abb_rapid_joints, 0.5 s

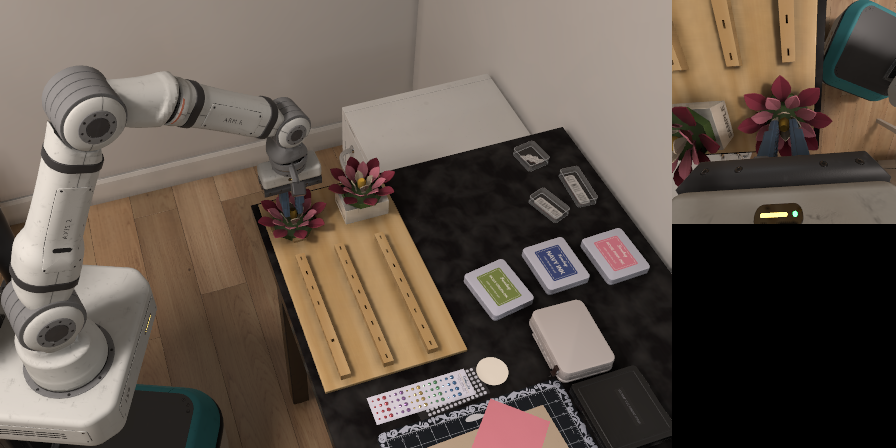R joints -38 20 108 0 53 -76, 442 302 58, 0 0 -100, -91 -42 0, 15. Torso joints 290. Base. Camera 642 -741 1258, -7 64 -76, 100 9 -2
MoveAbsJ [-38.3,19.5,107.5,0.2,53.0,-76.4], vmax, fine, tool0;
g_MoveTo 14.9;
Set_torso [289.9];
Set_base [0.0,0.0,0.0];

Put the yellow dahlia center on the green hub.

MoveAbsJ [-38.3,18.9,106.8,0.2,54.3,-76.4], vmax, fine, tool0;
g_MoveTo 29.9;
Set_base [-0.2,0.1,0.0];
